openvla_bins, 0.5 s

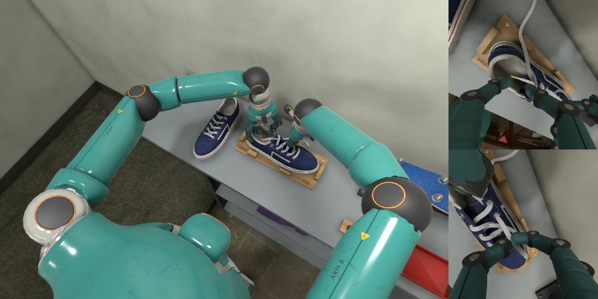R 250 -39 875, 19 21 96, 77 -64 -1, 15, tips 0 -17 146, 12 -8 133, -12 37 146. L 142 -59 890, 25 51 82, 96 -23 -16, 36, tips 0 12 145, 12 -24 149, -12 -58 149. Base. Camera 1693, -10 -42 -90

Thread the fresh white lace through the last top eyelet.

127 128 129 128 127 126 27 128 128 128 128 128 128 128 128 128 124 128 129 144 159 186 70 128 128 128 128 135 127 128 125 127 128 128 128
